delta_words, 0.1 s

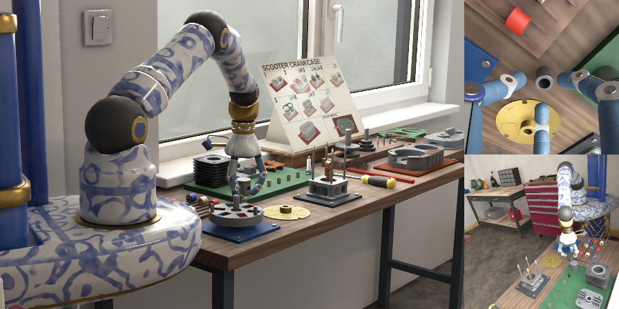R 30 522 1899, -1 100 0, 53 0 85, 40, tips 0 -28 147, 24 14 146, -24 14 147. Base. Camera 567, 0 22 98, 100 -1 0

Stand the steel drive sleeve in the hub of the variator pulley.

R down 9 tipaway 0 close 1i500500500m500500500 B500500500
